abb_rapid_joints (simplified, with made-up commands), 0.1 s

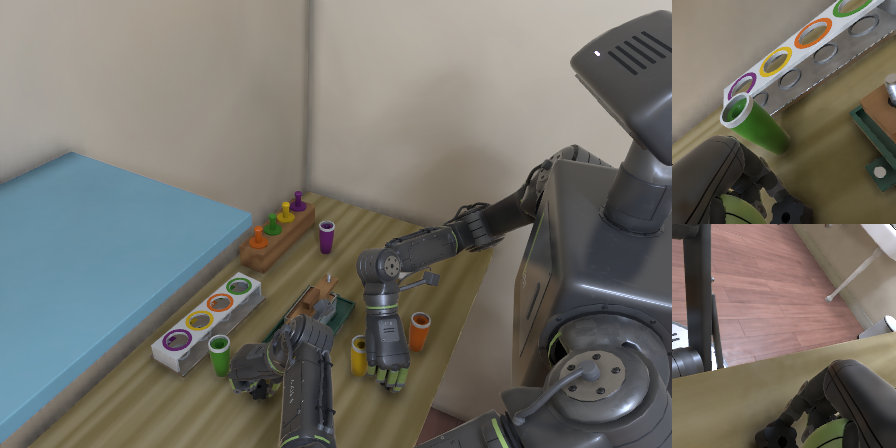R joints 24 37 -52 115 74 -81 -62, 268 -76 19, 0 0 -100, -47 88 0, 15, tips 15 25 124, 15 66 125, 6 44 68, -10 40 61, -21 40 55. L joints 52 23 -80 95 20 -72 70, 495 25 20, 0 0 -100, -99 13 0, 14, tips 15 -26 124, 15 -66 125, 7 -44 69, -10 -40 61, -21 -40 56. Torso joints 425. Base. Camera 218 567 817, 22 -79 -58, -95 -30 5
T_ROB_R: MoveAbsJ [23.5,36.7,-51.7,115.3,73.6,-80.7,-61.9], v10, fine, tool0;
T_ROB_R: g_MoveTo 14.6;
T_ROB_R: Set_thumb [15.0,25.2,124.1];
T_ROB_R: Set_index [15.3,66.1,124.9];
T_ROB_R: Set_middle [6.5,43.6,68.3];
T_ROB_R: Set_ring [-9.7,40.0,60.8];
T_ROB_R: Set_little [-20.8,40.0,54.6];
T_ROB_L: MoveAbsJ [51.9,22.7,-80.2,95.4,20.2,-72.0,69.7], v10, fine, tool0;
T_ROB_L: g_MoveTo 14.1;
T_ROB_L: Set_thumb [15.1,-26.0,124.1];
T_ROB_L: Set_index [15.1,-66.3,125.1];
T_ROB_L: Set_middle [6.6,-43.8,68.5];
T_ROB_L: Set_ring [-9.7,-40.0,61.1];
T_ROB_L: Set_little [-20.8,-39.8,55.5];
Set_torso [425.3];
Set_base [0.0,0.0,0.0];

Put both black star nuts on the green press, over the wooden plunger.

T_ROB_R: MoveAbsJ [24.0,37.0,-51.2,117.1,74.2,-81.4,-59.9], v80, fine, tool0;
T_ROB_R: g_MoveTo 0.1;
T_ROB_R: Set_thumb [15.1,33.8,122.8];
T_ROB_R: Set_index [15.9,58.1,123.0];
T_ROB_R: Set_middle [6.4,43.7,66.2];
T_ROB_R: Set_ring [-9.8,40.0,58.5];
T_ROB_R: Set_little [-20.8,39.9,53.0];
T_ROB_L: MoveAbsJ [52.8,23.1,-79.6,97.0,21.4,-73.3,68.9], v80, fine, tool0;
T_ROB_L: g_MoveTo 0.3;
T_ROB_L: Set_thumb [16.1,-34.8,122.1];
T_ROB_L: Set_index [16.2,-56.9,122.8];
T_ROB_L: Set_middle [6.6,-43.8,65.5];
T_ROB_L: Set_ring [-9.7,-40.1,59.0];
T_ROB_L: Set_little [-20.8,-39.8,53.5];
Set_base [0.0,-0.2,0.0];
